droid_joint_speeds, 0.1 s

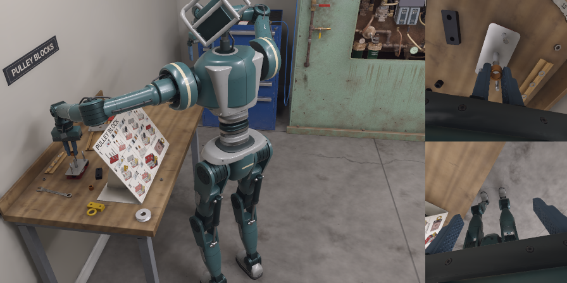R joints 114 38 -91 108 -68 97 -108, 396 -128 350, 0 0 -100, 0 -100 0, 110. L joints 49 92 -68 85 -87 71 -40, 342 594 109, 0 0 -100, 54 84 1, 18. Torso joints 495. Base. Camera -1119 850 1042, 69 -46 -56, -58 -81 -4

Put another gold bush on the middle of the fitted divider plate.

[0.00, 0.00, 0.00, 0.00, 0.00, 0.00, 0.00, 0.00, -0.09, -0.06, -0.06, -0.06, -0.01, -0.16, 0.00, 0.91, 0.000, 0.000, 0.000, 0.00]
